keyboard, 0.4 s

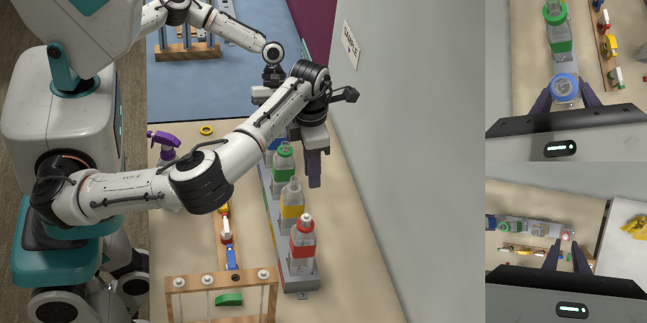R 167 872 885, 12 99 2, 13 0 -99, 28. L 118 1108 1260, 6 88 -47, -99 0 -13, 55. Base. Camera 1241, 1 68 73, 100 -2 0

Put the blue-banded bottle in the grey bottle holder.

L> z16
